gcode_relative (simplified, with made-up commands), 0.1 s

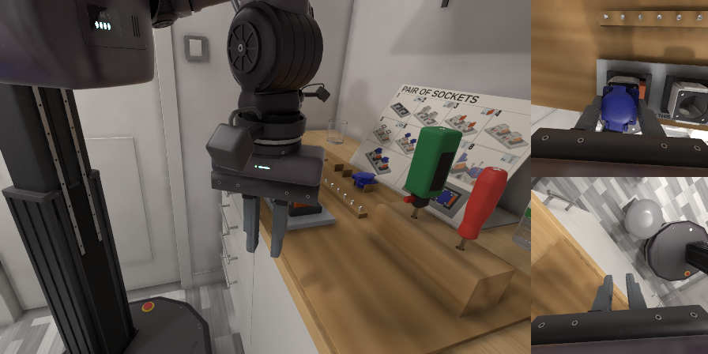R 467 -223 116, 1 0 -100, -100 5 -1, 19. L 433 141 105, -5 18 -98, 46 -87 -18, 50. Base. Camera 512 -476 317, -17 90 -41, 98 21 5

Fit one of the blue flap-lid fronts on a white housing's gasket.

T2 G91 G1 X0.3 Y0.6 Z4.1 A-1.1 B1.4 C-0.1 S46.6
